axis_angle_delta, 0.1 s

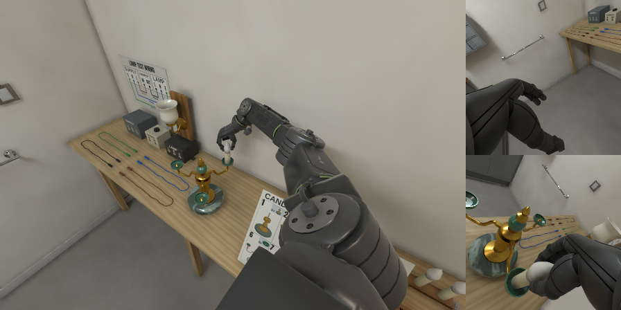R 521 -570 1059, -3 -1 -100, 86 51 -3, 21, tips 12 18 104, 21 52 106, 5 52 105, -9 34 48, -18 34 43. L 404 301 1098, 0 -28 -96, -100 -1 0, 65, tips 13 -1 104, 20 -78 106, 5 -78 105, -8 -34 55, -18 -33 50. Base. Head -53 41. Camera 106 -67 1594, 45 -60 -66, -79 -61 0

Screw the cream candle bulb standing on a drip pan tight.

right position: -0.2 0.1 0.2; rotation: -0.01 -0.03 -1.00 22.1; gripper: 0.6; thumb: 0.3 2.4 -0.7; index: -0.3 -1.5 -0.5; middle: -0.1 -1.1 -0.5; ring: 0.0 0.0 0.0; little: 0.0 0.1 0.0
left position: -0.1 0.0 0.0; rotation: 0.76 -0.65 0.07 0.1; gripper: 6.5; thumb: 0.0 0.0 0.0; index: 0.0 0.1 0.0; middle: 0.0 0.0 0.0; ring: 0.0 0.0 0.0; little: 0.0 0.0 0.0
base: 0.0 0.0 0.0
